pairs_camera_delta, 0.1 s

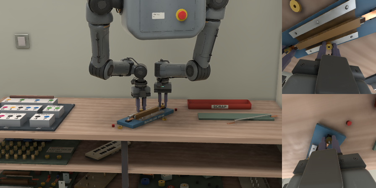R 120 58 2289, 1 96 27, 100 2 -10, 21. L 0 81 2211, 1 96 27, -96 8 -25, 22. Base. Camera 713, -1 -96 -27

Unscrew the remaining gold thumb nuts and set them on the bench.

R: rotation rx=-0.1 ry=-11.1 rz=-3.1 grip=-20 | L: position x=+1 y=+0 z=+0 rotation rx=-0.1 ry=-11.1 rz=-3.1 grip=-22 | base forward=+0 left=+0 turn_left=+0.0
